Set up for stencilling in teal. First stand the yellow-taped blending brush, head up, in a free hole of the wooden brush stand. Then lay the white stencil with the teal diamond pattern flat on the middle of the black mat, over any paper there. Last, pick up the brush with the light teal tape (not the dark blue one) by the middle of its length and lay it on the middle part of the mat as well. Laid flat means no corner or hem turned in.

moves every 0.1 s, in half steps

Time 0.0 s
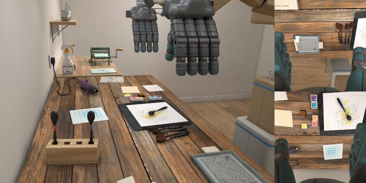C518 R507533540500600500522500402157t500404681i543593684m514593684r486593684l457593684e581493567 L532527415500600499477501597156t500597680i543407683m514407683r486407683l457407683e611488423

R504496501 L504496501
R504498499500504500500t500506500i500494500m500494500r500494500l500494500 L503496497499500502500
R506498496500510500500t500511500i500489500m500489500r500489500l500489500 L504496489497498508500
R506500489500520500500t500511500i500489500m500489500r500489500l500489500 L506498477495496513500
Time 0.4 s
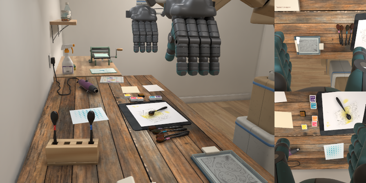C518 R508533539501600500517500401149t500411682i543585684m514585684r486585684l457585684e581493567 L532527413496600498476501597156t500597680i543407683m514407683r486407683l457407683e612489423

R507500481499530502500t500510499i500489500m500489500r500489500l500489500 L508498465492494518500
R509502474499540502500t500509499i500489500m500489500r500489500l500489500 L508498452490492524500
R511504470499550502500t500510499i500489499m500489499r500489499l500489499 L508498446490490528500
R511504470499554502500t500510499i500490499m500490499r500490499l500490499 L509498444489490530500
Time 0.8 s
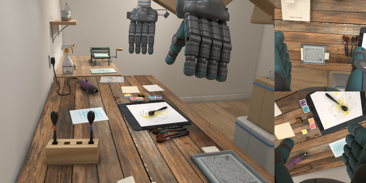C518 R509535533499600500483500401125t500422681i543572684m514572684r486572684l457572684e583494563 L533527402478597490470503595156t500597680i543407683m514407683r486407683l457407683e622496417

R509504469497554501500t500510500i500489500m500489500r500489500l500489500 L509498444487490531500
R508504471498554499500t500511500i500488500m500488500r500488500l500488500 L507498443487490531500
R511506470498554499500t500511500i500488500m500488500r500488500l500488500 L506498445487490531500
R511506470497554501500t500511500i500488500m500488500r500488500l500488500 L506500445487490531500
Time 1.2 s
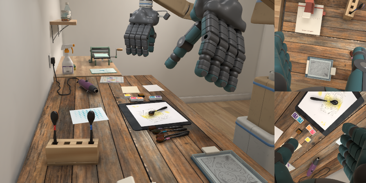C518 R510536526499600499444499417101t500432681i543559684m514559684r486559684l457559684e584494558 L534527389457588478462504592156t500597680i543407683m514407683r486407683l457407683e636503411

R511506470497554501500t500511500i500488500m500488500r500488500l500488500 L509500444487490531500
R512504470498554499500t500511500i500488500m500488500r500488500l500488500 L509500444487490531500
R512504470498554499500t500511500i500488500m500488500r500488500l500488500 L506498445487490531500
R512504472500554500500t500511500i500488500m500488500r500488500l500488500 L505498449488490530500
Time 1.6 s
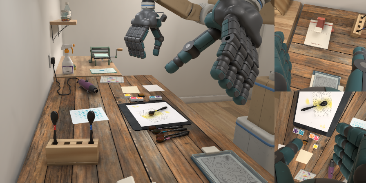C518 R512538520499600499418499443079t500442681i543547684m514547684r486547684l457547684e585495553 L535527378442575469455503589156t500597680i543407683m514407683r486407683l457407683e650507407

R512504470498554499500t500511500i500488500m500488500r500488500l500488500 L505500455488492528500
R512504470498554499500t500512500i500488500m500488500r500488500l500488500 L506498466490494522500
R512506470500554500500t500512500i500495500m500495500r500495500l500495500 L505498479493494514500
R514504471500554500500t500512500i500495500m500495500r500495500l500495500 L501496490495496507500
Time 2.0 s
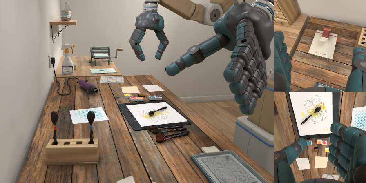C518 R515540512500600499401499486054t500455681i543534684m514534684r486534684l457534684e587495548 L535528369433562460450501587156t500597680i543407683m514407683r486407683l457407683e659509406

R514504471498554499500t500512500
R514504471498554499500t500503499i500497500m500497500r500497500l500497500
R516504472500554500500t500511497i500494499m500494499r500494499l500494499 L503496503
R516504472500554500500t500504500i500499500m500499500r500499500l500499500
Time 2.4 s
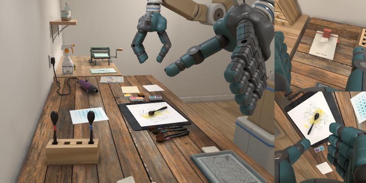C518 R518541505500600500404500528041t500463680i543530683m514530683r486530683l457530683e589495543 L535528369433562460450502587156t500597680i543407683m514407683r486407683l457407683e659510406

R516504472500554500500t500509498i500497499m500497499r500497499l500497499
R516502474500550500500t500501501i500502500m500502500r500502500l500502500
R514502477500544500500
R512502485500532500500
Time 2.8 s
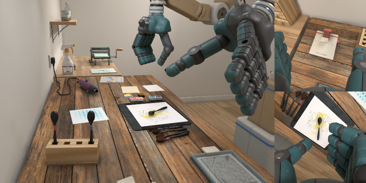C518 R520543499500600500420500560039t500466680i543530683m514530683r486530683l457530683e591495538 L535528369433562460450502587156t500597680i543407683m514407683r486407683l457407683e659510406

R509500493500522500500
R508498496500512500500
hold
hold
hold
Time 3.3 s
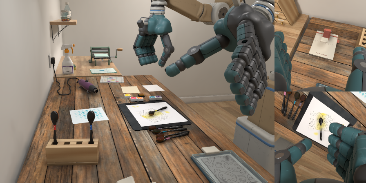C518 R521543498500600501425500566040t500465680i543531683m514531683r486531683l457531683e592495537 L535528369433562460450502587156t500597680i543407683m514407683r486407683l457407683e659510406

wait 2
R504494506 L503492503
R506494506
hold
R503496503
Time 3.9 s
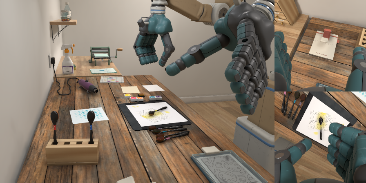C518 R521543498500600500425500566040t500465680i543531683m514531683r486531683l457531683e592495537 L535527369433562460450502587156t500597680i543407683m514407683r486407683l457407683e659510406

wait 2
R503498503 L503494503
R503502503
R503508503e492504499 Le489506496
R503514503e490510499 Le487512493
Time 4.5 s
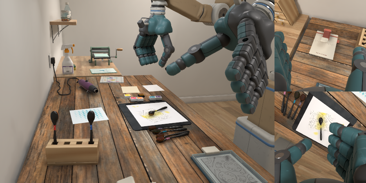C518 R521544498500600500425500566040t500465680i543531683m514531683r486531683l457531683e592496538 L535527369433562460450502587156t500597680i543407683m514407683r486407683l457407683e659510405

R503518503e490514499 L501496503e486514493
R502518501e490514499 Le484514490
R501524503e492520499 L501494503e485516488
R503528503e492524499 Le483518488
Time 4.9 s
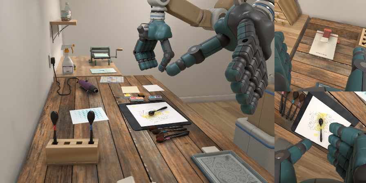C518 R521549498500600500425500566040t500465680i543531683m514531683r486531683l457531683e592502537 L535527369433562460450502587156t500597680i543407683m514407683r486407683l457407683e658514403

R503530503e492526499 Le483520488
R503534503e492530499 Le482522485
R501536503e492532499 Le482522485
R501538503e492532499 Le480522485
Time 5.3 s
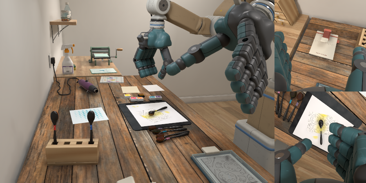C518 R521558498500600500425500566040t500465680i543531683m514531683r486531683l457531683e592510537 L535527369433562460450502587156t500597680i543407683m514407683r486407683l457407683e656519399

R503538503e492532497 Le480522485
R503540503e494534498 Le480522485
R504540501e492534497 Le480522485
R504540501e492534497 Le480520485
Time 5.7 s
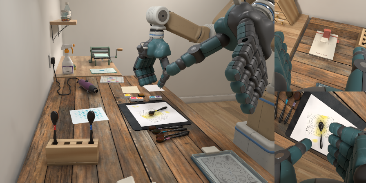C518 R521567498500600500425500566040t500465680i543531683m514531683r486531683l457531683e592519537 L535527369433562460450502587156t500597680i543407683m514407683r486407683l457407683e654524395

R503540503e492534499 Le480520485
R501538503e492534499 Le479520486
R501536503e492534499 Le479520486
R503534503e492534499 Le479520486
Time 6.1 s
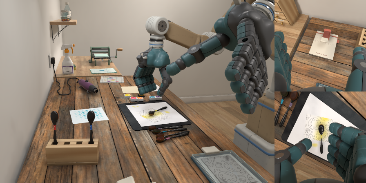C518 R521576498500600500425500566040t500465680i543531683m514531683r486531683l457531683e592529537 L535527369433562460450502587156t500597680i543407683m514407683r486407683l457407683e651528391

R503530503e492532499 Le481518487
R501526503e490526499 Le482516490
R501522503e490520499 Le483514494
R503520503e492516499 Le486512497
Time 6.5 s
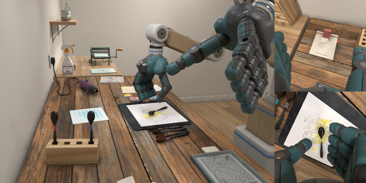C518 R521582498500600500425500566040t500465680i543531683m514531683r486531683l457531683e591537537 L535527369433562460450502587156t500597680i543407683m514407683r486407683l457407683e648531388

R503516503e494512498 L501496503e488510498
R502512501e492506497 Le489508500
R502508501e492502497 L503498503
hold
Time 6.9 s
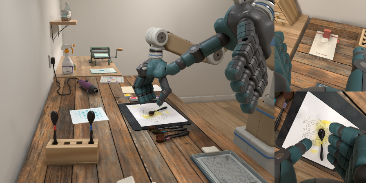C518 R521586498500600500425500566040t500465680i543531683m514531683r486531683l457531683e591540537 L535527369433562460450502587156t500597680i543407683m514407683r486407683l457407683e647533386

hold
hold
hold
R501506503t500501500
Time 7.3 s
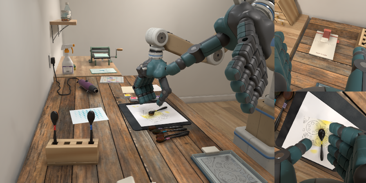C518 R521586498500600500425500566040t500465680i543531683m514531683r486531683l457531683e591540537 L535527369433562460450502587156t500597680i543407683m514407683r486407683l457407683e647533386

R499516504499498502500
R495528502499496502500t500507498i500498500m500498500r500498500l500498500
R496536501498494499500t500502500
R497534501t500505499i500499500m500499500r500499500l500499500
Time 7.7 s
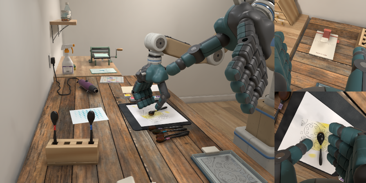C518 R520593498500600500423500564036t500468680i543530683m514530683r486530683l457530683e591540538 L535527369433562460450502587156t500597680i543407683m514407683r486407683l457407683e647533386

R499528502499498502500t500513496i500495499m500495499r500495499l500495499
R501520503t500501500i500500501m500500501r500500501l500500501
R501510503t500508498i500496499m500496499r500496499l500496499
R503502503t500495502i500500501m500500501r500500501l500500501
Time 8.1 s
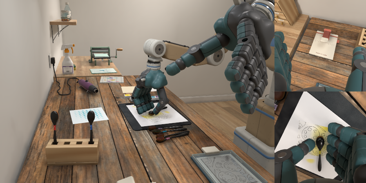C518 R520598498500600500423500563028t500474678i543528683m514528683r486528683l457528683e592541538 L535527369433562460450502587156t500597680i543407683m514407683r486407683l457407683e647533386

hold
Rt500495502
hold
R502498501
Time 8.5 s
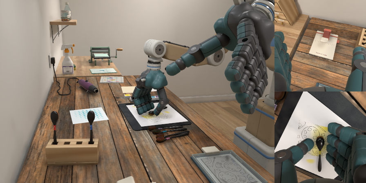C518 R520598498500600500423500563032t500470680i543528684m514528684r486528684l457528684e592541538 L535527369433562460450502587156t500597680i543407683m514407683r486407683l457407683e647533386

R502500501
R502504501
R502506501
R501506503
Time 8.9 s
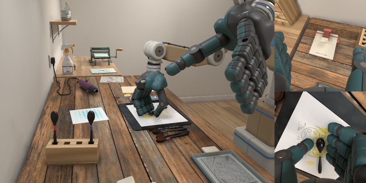C518 R520600498500600500423500563032t500470680i543528684m514528684r486528684l457528684e592541538 L535527369433562460450502587156t500597680i543407683m514407683r486407683l457407683e647533386

R501504503
R503506503
R503496503
hold
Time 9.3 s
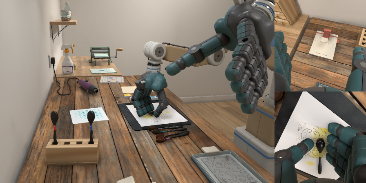C518 R520600498500600500423500563032t500470680i543528684m514528684r486528684l457528684e592541538 L535527369433562460450502587156t500597680i543407683m514407683r486407683l457407683e647533386

hold
hold
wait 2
Rt500501500i500498500m500498500r500498500l500498500
Rt500505500i500494500m500494500r500494500l500494500
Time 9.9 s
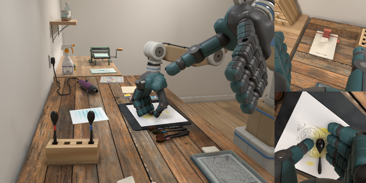C518 R520600498500600500423500563031t500470680i543527684m514527684r486527684l457527684e592541538 L535527369433562460450502587156t500597680i543407683m514407683r486407683l457407683e647533386

hold
Rt500505500i500494500m500494500r500494500l500494500
Rt500505500i500494500m500494500r500494500l500494500
Rt500505500i500494500m500494500r500494500l500494500
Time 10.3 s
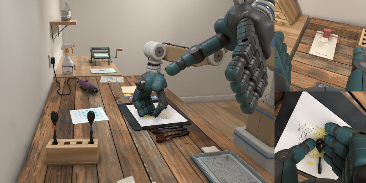C518 R520600498500600500423500563019t500475680i543519684m514519684r486519684l457519684e592541538 L535527369433562460450502587156t500597680i543407683m514407683r486407683l457407683e647533386

Rt500505500i500494500m500494500r500494500l500494500
Rt500499500i500494500m500494500r500500499l500494500
R501494503t500500499i500494499m500494499l500494499
R501488503t500500499i500493499m500493499r500502499l500493499
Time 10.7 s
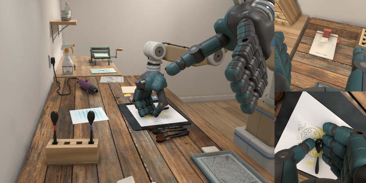C518 R519600498500600500423500563017t500474681i543516684m514516684r486516684l457516684e592541538 L535527369433562460450502587156t500597680i543407683m514407683r486407683l457407683e647533386

R500478500
R495464496497498501500
R487454489494498504500t500502500i500494500m500494500l500494500
R473446476485496512500t500502500
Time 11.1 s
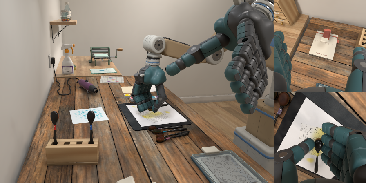C518 R518594496498600498422500563016t500473681i543514684m514514684r486514684l457514684e591540538 L535527369433562460450502587156t500597680i543407683m514407683r486407683l457407683e647533386

R461440461479492518500
R452434443469488527500t500503499i500498499m500498499r500498499l500498499
R446432430463488534500t500506498i500497499m500497499r500498499l500497499
R445430426460488537500t500509497i500496498m500496498r500497498l500496498
